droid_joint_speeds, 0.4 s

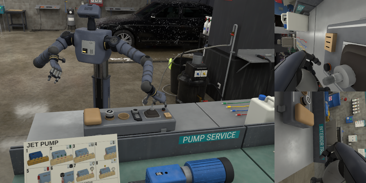R joints 58 20 -51 104 38 -77 -22, 603 -13 320, 56 -19 -81, 32 95 0, 34, tips 15 13 124, 15 81 125, 7 43 74, -10 40 66, -22 39 60. L joints 49 69 -60 59 44 -103 68, 354 692 156, -61 -12 -79, 7 -99 9, 41, tips 15 -10 124, 17 -89 126, 6 -44 74, -10 -40 66, -21 -39 59. Torso joints 791. Base. Camera 1851 966 914, -88 -26 -40, -31 95 4

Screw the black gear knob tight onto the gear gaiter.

[0.01, -0.03, -0.02, -0.04, -0.01, 0.01, 0.00, 0.65, 0.000, 0.000, 0.000, 0.000, 0.000, 0.000, 0.000, 0.000, 0.000, 0.000, 0.000, 0.000, 0.000, 0.000, 0.000, 0.12, 0.20, 0.10, 1.02, -0.10, -0.13, -0.13, 0.55, 0.000, 0.000, 0.000, -0.008, 0.018, -0.002, 0.000, 0.000, 0.000, 0.000, 0.000, 0.000, 0.000, 0.000, 0.000, 0.002, 0.000, 0.000, 0.000]
